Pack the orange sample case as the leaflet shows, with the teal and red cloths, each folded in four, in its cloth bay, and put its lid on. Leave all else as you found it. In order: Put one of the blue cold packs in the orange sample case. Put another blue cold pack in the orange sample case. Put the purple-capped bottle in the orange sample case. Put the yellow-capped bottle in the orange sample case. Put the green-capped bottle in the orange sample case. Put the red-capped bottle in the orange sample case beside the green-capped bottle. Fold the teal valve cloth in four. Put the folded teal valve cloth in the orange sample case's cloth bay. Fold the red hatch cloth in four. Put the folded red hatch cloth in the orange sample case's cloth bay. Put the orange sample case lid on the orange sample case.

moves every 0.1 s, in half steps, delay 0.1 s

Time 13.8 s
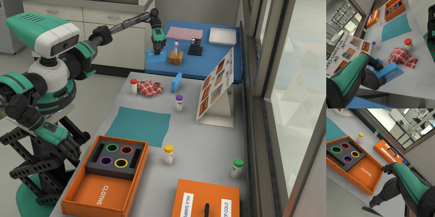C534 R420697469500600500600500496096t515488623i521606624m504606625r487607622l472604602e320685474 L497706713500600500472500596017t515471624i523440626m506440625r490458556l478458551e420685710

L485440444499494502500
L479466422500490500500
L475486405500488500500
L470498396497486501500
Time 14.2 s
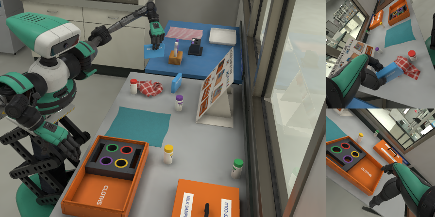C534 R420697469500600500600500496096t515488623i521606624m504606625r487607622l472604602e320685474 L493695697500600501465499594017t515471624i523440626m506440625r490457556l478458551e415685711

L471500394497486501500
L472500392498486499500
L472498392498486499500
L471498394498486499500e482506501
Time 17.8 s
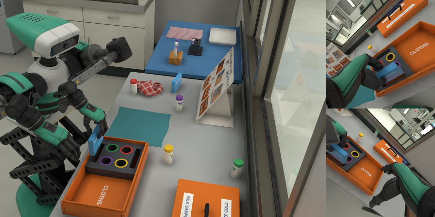C534 R420697469500600500600500496096t515488623i521606624m504606625r487607622l472604602e320685474 L440719522500600500401500516016t515472624i524441625m506440625r490457556l478458551e458659599

hold
L499498502
hold
hold
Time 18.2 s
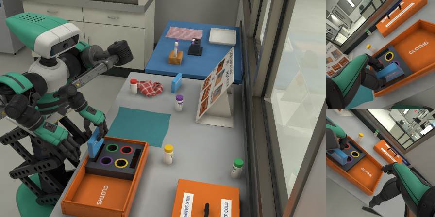C534 R420697469500600500600500496096t515488623i521606624m504606625r487607622l472604602e320685474 L440720521500600500401500516016t515472624i524441625m506440625r490457556l478458551e458660598

hold
L501502503502500501500
L502506505504498502500
L504512506503496503500
L504516506503496503500
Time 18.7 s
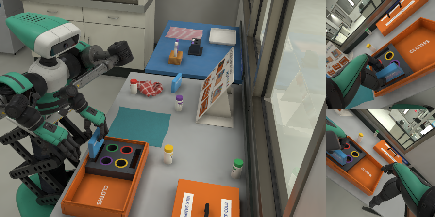C534 R420697469500600500600500496096t515488623i521606624m504606625r487607622l472604602e320685474 L440721522499600501401499515016t515472624i524441625m506440625r490457556l478458551e458661598

L502514505504498502500
L501510503
L501504503
hold
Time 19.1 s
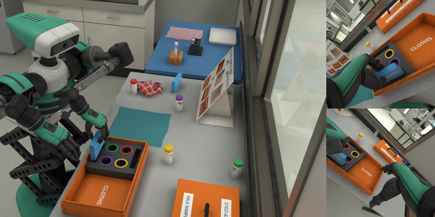C534 R420697469500600500600500496096t515488623i521606624m504606625r487607622l472604602e320685474 L440724523498600503401498513016t515472624i524441625m506440625r490457556l478458551e459662598

hold
hold
L500500500
L500504500
L500506500502500501500
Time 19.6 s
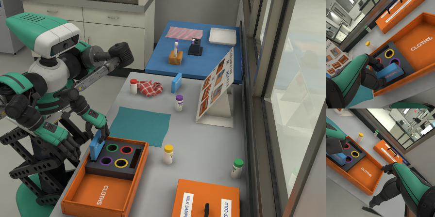C534 R420697469500600500600500496096t515488623i521606624m504606625r487607622l472604602e320685474 L441724523498600503401498513016t515472624i524441625m506440625r490457556l478458551e459663598

L499508502e505512498
L499508502e507520499
L499510502t504472490i496516494m500512494e507520499
L500510500e505518498
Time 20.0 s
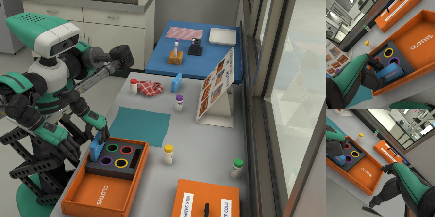C534 R420697469500600500600500496096t515488623i521606624m504606625r487607622l472604602e320685474 L441726523498600504401497513016t515472624i524441625m506440625r490457556l478458551e460665598

L500510500
L499510502
L500512504
L501514503
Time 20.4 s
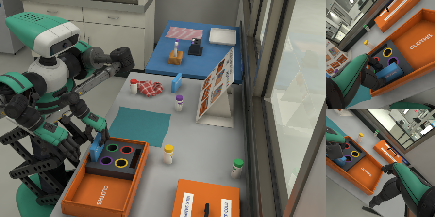C534 R420697469500600500600500496096t515488623i521606624m504606625r487607622l472604602e320685474 L440729523498600504401497514017t515472624i522441625m507440625r490457556l478458551e461668597

L500510500
L500508500
L499508502e504514500
L499510502e508522501
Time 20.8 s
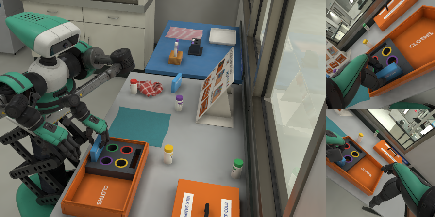C534 R420697469500600500600500496096t515488623i521606624m504606625r487607622l472604602e320685474 L441731523498600504401497514017t515472624i522441625m507440625r490457556l478458551e461669597

L500510500e505522498
L500508500e503520497
L499508502e501508498
L499510502e502506501
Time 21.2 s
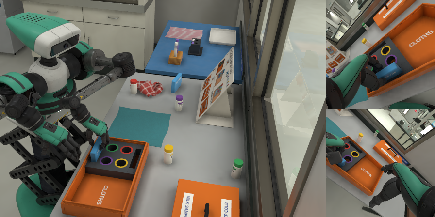C534 R420697469501600500600499496096t515488623i521606624m504606625r487607622l472604602e320685474 L440734523498600504401497513017t515472624i522441625m507440625r490457556l478458551e462674596

L500508500e502506501
L500506500e500500500
hold
hold
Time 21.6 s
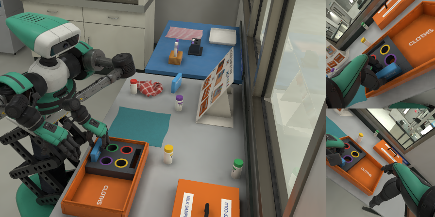C534 R420697469500600500600500496096t515488623i521606624m504606625r487607622l472604602e320685474 L441735523498600504401497514017t515472624i522441625m507440625r490457556l478458551e462674596

Lt502479493i499512495m499509496
Lt501493499i500504499m500503499
Lt500501500i500499500m500499500
Lt500501500m500499500
Lt500501500i499498500m500498500
Lt500502500i499498500m500498500
Lt500505500i500493500m500494500r500501501l500501501
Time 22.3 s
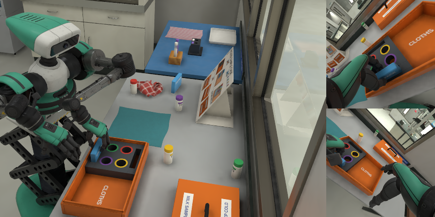C534 R420697469500600500600500496096t515488623i521606624m504606625r487607622l472604602e320685474 L441735523498600504401497513022t515475625i522438626m506438625r490457556l478458551e462674596

Li501493500m500494500r500501502
Li502495500r500502506l501502505
Lt501503500m500498500r500501504l500501504
L499498502t501503500l501501506
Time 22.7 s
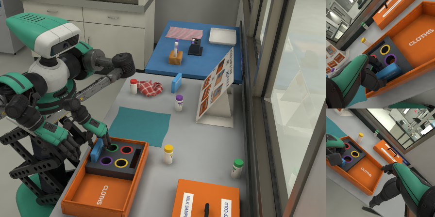C534 R420697469500600500600500496096t515488623i521606624m504606625r487607622l472604602e320685474 L441735523498600504401497513030t515476624i523432626m506432625r490459561l478460555e462674596

L497486507r500502503
L496470514t500503500r500502503l501501503
L496444524t500501500r500501503e501454522
Re499500502 L495424533t500497500r500500502l500500501e495422533
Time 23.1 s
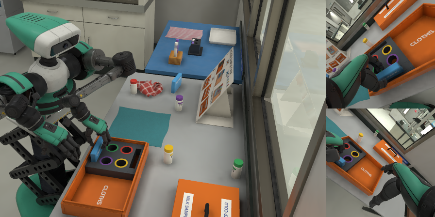C534 R420697469500600500600500496096t515488623i521606624m504606625r487607622l472604602e320685474 L440729526498600504401497513033t515479624i523431626m506431625r490461564l479461559e462670599

L494410539e490410544
L497410544t500501500i500496500m500496500r500499501e487414551
L510428554t499507500i500491500m500491500r500499501e499438563
L523454564500502500500e515470572
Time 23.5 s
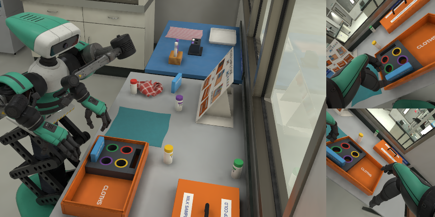C534 R420697469501600500600499496096t515488623i521606624m504606625r487607622l472604602e320685474 L440713534498600503401498513033t515477624i524429626m506429625r490460565l479461559e461655606

L540480575500504500500t500505500e529492586
L552502583500506500500
L557512587500506500500
L558516588502506501500
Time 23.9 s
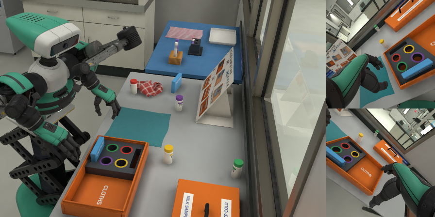C534 R420697469501600500600499496096t515488623i521606624m504606625r487607622l472604602e320685474 L450710552498600502402498517046t515483624i524423626m506422625r490460566l479461559e468654630

L558516588502506501500
L558516588500506500500e502530618
L558516588500506500500e492534622
L558514588501506498500e483542623
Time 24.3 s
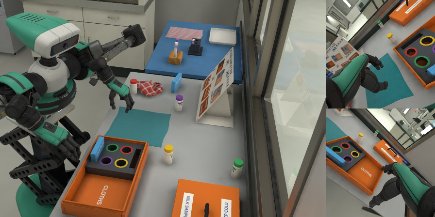C534 R420697469501600500600499496096t515488623i521606624m504606625r487607622l472604602e320685474 L462713569498600502402498521046t515484624i524423626m506422625r490460566l479461559e470659649

L558516588501504498500e472546618
L559514586498504499500
L559516586500506500500
L558516588501506498500
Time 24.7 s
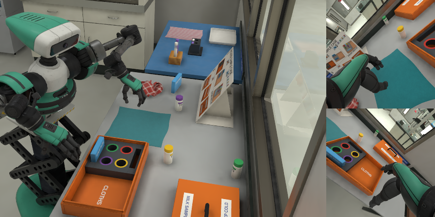C534 R420697469501600500600499496096t515488623i521606624m504606625r487607622l472604602e320685474 L475717587498600501403498525046t515484624i524423626m506422625r490460566l479461559e464669675

L558516588501506498500
L558514588498506499500
L558516588498504499500
L558516588501504498500
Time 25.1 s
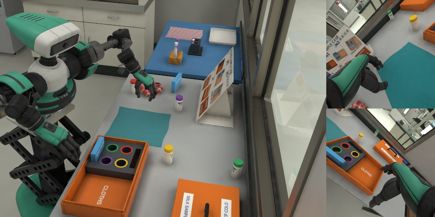C534 R420697469501600500600499496096t515488623i521606624m504606625r487607622l472604602e320685474 L489721608499600501405499530046t515484624i524423626m506422625r490460566l479461559e446685698

L558516588501506498500
L559514586498506499500e439536531
L558514588498506499500e448534521
L558516588501506498500e459528515
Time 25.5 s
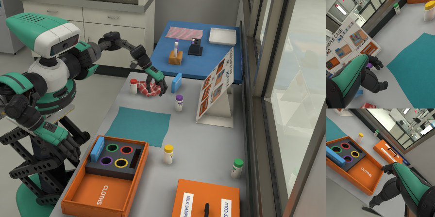C534 R420697469500600500600500496096t515488623i521606624m504606625r487607622l472604602e320685474 L502724627499600500406499534046t515484624i524423626m506422625r490460566l479461559e433692705

L561514587501506498500
L558516588498506499500
L556514589499504497500
L553510590501504498500
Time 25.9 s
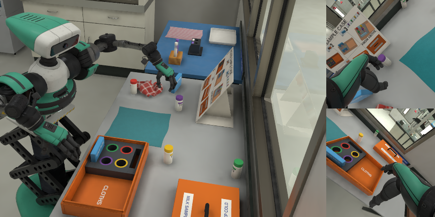C534 R420697469501600500600499496096t515488623i521606624m504606625r487607622l472604602e320685474 L514728646499600500408500538046t515484624i524423626m506422625r490460566l479461559e427695708

L550504593e493508501
L544500597e496510500
L541496598e498508499
L538492599
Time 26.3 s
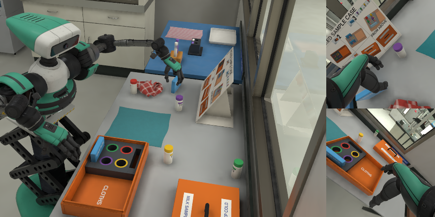C534 R420697469501600500600499496096t515488623i521606624m504606625r487607622l472604602e320685474 L524728666499600500408499540046t515484624i524423626m506422625r490460566l479461559e426696708

L535492593
L531494585
L525496565
L517496542
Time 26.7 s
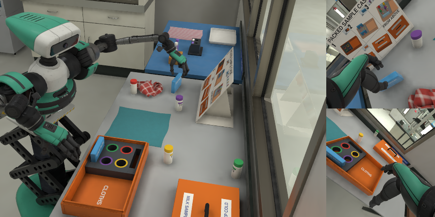C534 R420697469500600500600500496096t515488623i521606624m504606625r487607622l472604602e320685474 L531727684499600500408499540046t515484624i524423626m506422625r490460566l479461559e429695707

L507496520501500498500
hold
hold
L500500500
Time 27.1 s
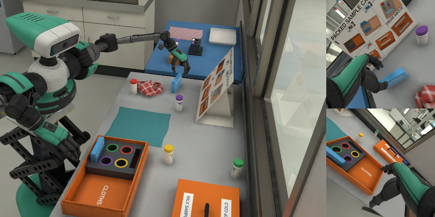C534 R420697469500600500600500496096t515488623i521606624m504606625r487607622l472604602e320685474 L532726686500600500408500540046t515484624i524423626m506422625r490460566l479461559e429694707

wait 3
L494504500
L487512499500498500500
L485524500500496500500
L487532501
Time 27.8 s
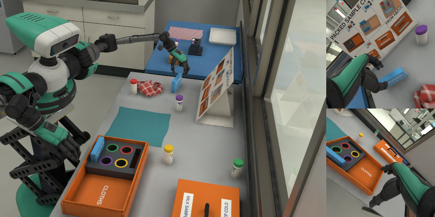C534 R420697469500600500600500496096t515488623i521606624m504606625r487607622l472604602e320685474 L531728686500600500408500539046t515484624i524423626m506422625r490460566l479461559e428695707

L491538501
L496538500
L500530500e498510499
L500520500
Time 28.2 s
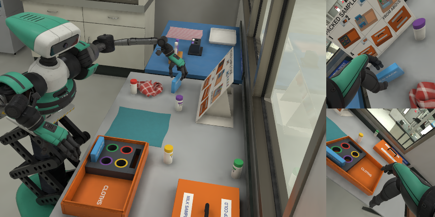C534 R420697469500600500600500496096t515488623i521606624m504606625r487607622l472604602e320685474 L529736686500600500408500538046t515484624i524423626m506422625r490460566l479461559e425697708

hold
hold
hold
L500500500
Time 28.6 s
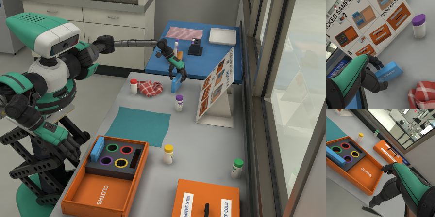C534 R420697469501600500600500496096t515488623i521606624m504606625r487607622l472604602e320685474 L529738686500600500408500538046t515484624i524423626m506422625r490460566l479461559e425697708

Lt500497500i500503500m500503500
Lt500495500i500506500m500505500
Lt500495500i500506500m500505500
Lt500496500i500506500m500505500
Lt500496500i500506500m500505500
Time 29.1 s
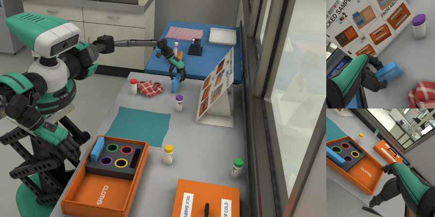C534 R420697469500600500600500496096t515488623i521606624m504606625r487607622l472604602e320685474 L529738686500600500408500538035t515479624i523429626m506428625r490460566l479461559e425697708

Li500506500m500505500
Lt500497500i500506500m500505500
Lt500496500i500506500m500505500
Li500507500m500505500
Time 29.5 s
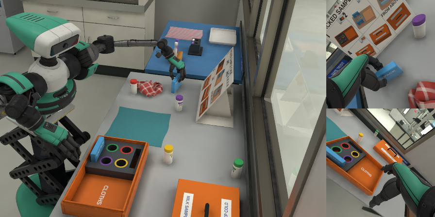C534 R420697469500600500600500496096t515488623i521606624m504606625r487607622l472604602e320685474 L529738686500600500408500538025t515475624i524436626m506435625r490460566l479461559e425697708

Lt500496500i500507499m500505500
Lt500501500i500502499m500505500
Lm500505500
Lm500503500
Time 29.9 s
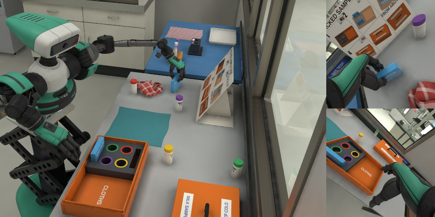C534 R420697469500600500600500496096t515488623i521606624m504606625r487607622l472604602e320685474 L529738686500600500408500538021t515475625i524440626m506440626r490460566l479461559e425697708

Lt501487497i499506498m500504498r500500499l500500499
Lt502476493i498511496m499508495r500500497l500500497
Lt503469489i498514495m499512493
Li498515495r500500497l501499497
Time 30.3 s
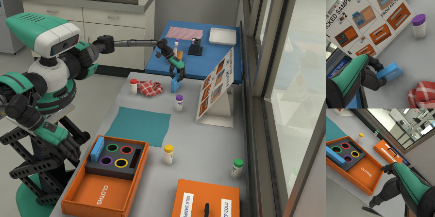C534 R420697469500600500600500496096t515488623i521606624m504606625r487607622l472604602e320685474 L529738686500600500408500538017t515472624i524441625m506440625r490460563l479461557e425697708

Lt502472490r500500497l501499498
Ll501499498
Lr500500497l500500498
hold
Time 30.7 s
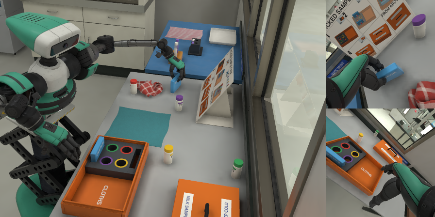C534 R420697469500600500600500496096t515488623i521606624m504606625r487607622l472604602e320685474 L529738686500600500408500538017t515472624i525441625m507440625r491460560l479460554e425697708

L500496500t503472490i496514494r500499497l500500498
L499484497
L498466495
L496438490t504472490r499499499l500499499
L495412485
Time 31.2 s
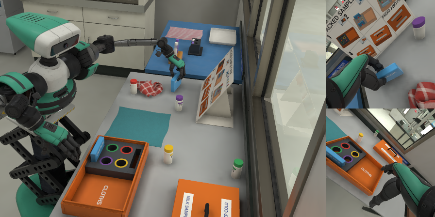C534 R420697469500600500600500496096t515488623i521606624m504606625r487607622l472604602e320685474 L529735686500600500408500538017t515472624i523441625m507441625r491459557l479460552e425697708

L494398482
L492400477i498515494r500499499l500499499
L489418460500498500500
L484442441
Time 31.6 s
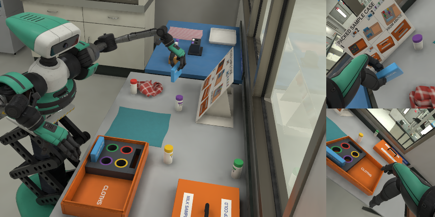C534 R420697469500600500600500496096t515488623i521606624m504606625r487607622l472604602e320685474 L528716682500600500407500538017t515472624i524441625m507441625r490458557l478458552e428694707

L480468420499498502500e514498493
L475488405499496502500e510502496
L472496397500496500500
L470498396500496500500
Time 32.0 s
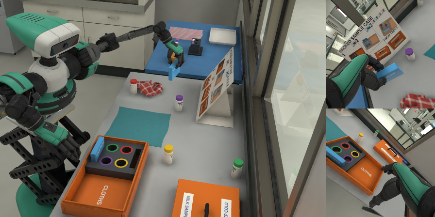C534 R420697469500600500600500496096t515488623i521606624m504606625r487607622l472604602e320685474 L523708663500600500406500535017t515472624i525441625m507441625r490458556l478458551e431693706

L470498396
L471498394499496502500
L471498394
L470498396500496500500
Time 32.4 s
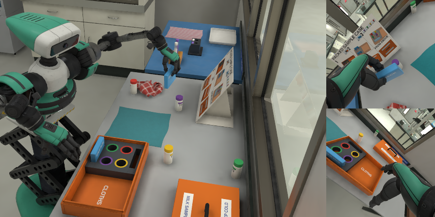C534 R420697469500600500600500496096t515488623i521606624m504606625r487607622l472604602e320685474 L516708641500600500405500532017t515472624i525441625m507441625r490458556l478458551e437689704

L470498396500496500500
L470498396499496502500
L472498397497496501500
L472498397e553464453
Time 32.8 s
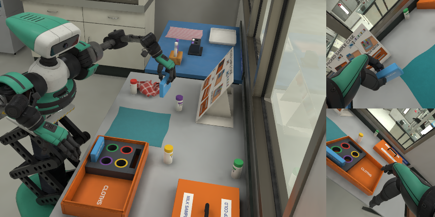C534 R420697469500600500600500496096t515488623i521606624m504606625r487607622l472604602e320685474 L511708621500600500405500530017t515472624i525441625m507441625r490458556l478458551e445684699

L470498396500496500500e556460444
L470496396e558458435
L470500396500496500500e555458428
L473496395498496499500
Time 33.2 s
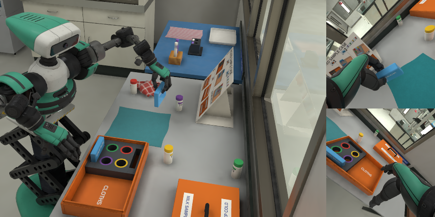C534 R420697469500600500600500496096t515488623i521606624m504606625r487607622l472604602e320685474 L504708596500600500404500527017t515472624i525442625m507441625r490458556l478458551e460674683

L470498396500496500500
L470498396500496500500
L470496396498496499500
L472498397498496499500e526470402
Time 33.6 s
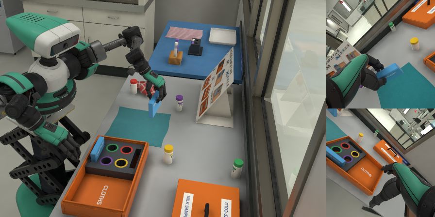C534 R420697469500600500600500496096t515488623i521606624m504606625r487607622l472604602e320685474 L497708574500600500403500524017t515472624i525442625m507441625r490458556l478458551e469667663

L472498397500496500500t505472490i496515494r500499500e518468397
L470496396500496500500
L470498396
L470498396498496499500
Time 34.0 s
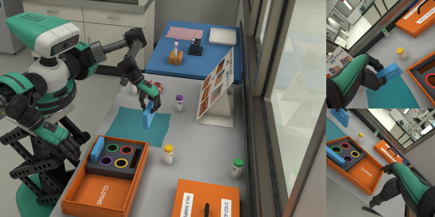C534 R420697469500600500600500496096t515488623i521606624m504606625r487607622l472604602e320685474 L491708551500600500402499521017t516472624i523441625m507441625r490457556l478458551e472662640

L471498399e489490393
L471500399498496499500e479488396
L474508407
L477522416498498499500i498516493m499511495
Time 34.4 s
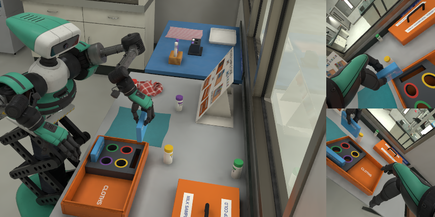C534 R420697469500600500600500496096t515488623i521606624m504606625r487607622l472604602e320685474 L486708532499600500402499518017t516472624i523441625m506441625r490457556l478458551e470661623

L483546438
L490564461
L496560479
L498540488
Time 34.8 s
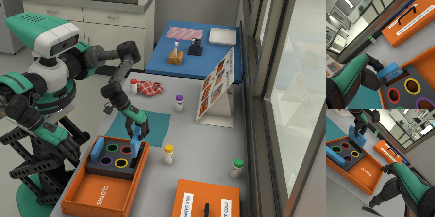C534 R420697469500600500600500496096t515488623i521606624m504606625r487607622l472604602e320685474 L481719517499600500402499517017t516472624i524441625m506441625r490457556l478458551e466667607

L499518497
hold
Lt503472490
L500498500500498500500
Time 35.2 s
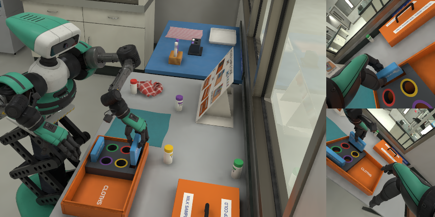C534 R420697469500600500600500496096t515488623i521606624m504606625r487607622l472604602e320685474 L481723516500600500402500518017t516472624i524441625m506441625r490457556l478458551e467668607

L500498500
hold
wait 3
L499496502
hold
